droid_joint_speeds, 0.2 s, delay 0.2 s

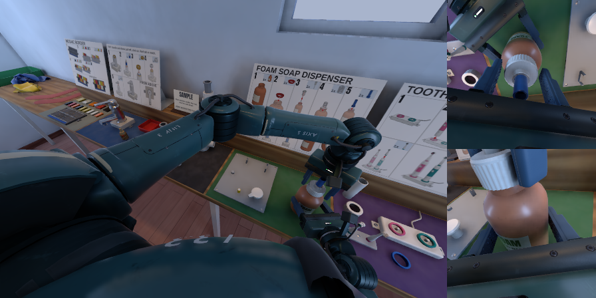R joints -14 15 -15 114 -148 24 -23, 459 -110 56, 85 46 -26, 48 -88 1, 75. L joints 85 -7 -93 67 -93 86 -128, 457 -110 137, -1 -1 -100, 37 93 -1, 61. Torso joints 438. Base. Camera 103 37 548, 64 32 -69, 45 -89 0

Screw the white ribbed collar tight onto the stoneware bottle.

[0.00, 0.00, -0.01, -0.02, 0.01, -0.02, -0.01, 0.40, -0.14, 0.02, 0.18, 0.00, -0.17, 0.11, 2.16, 0.45, 0.006, 0.000, 0.000, 0.00]
